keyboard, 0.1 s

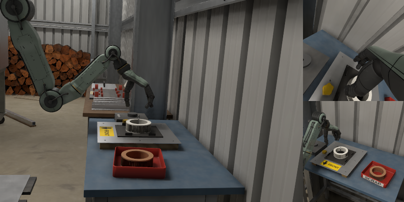R -47 291 1470, 0 100 0, 100 0 8, 81, tips 19 13 149, 27 124 150, 5 101 150, -16 100 145. Base. Camera 401, 1 18 98, 100 -7 0

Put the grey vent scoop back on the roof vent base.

> a3 w18 q2 x2 thumb 0 -7 -1 index 0 7 -2 middle 0 -1 0 ring 0 -10 0
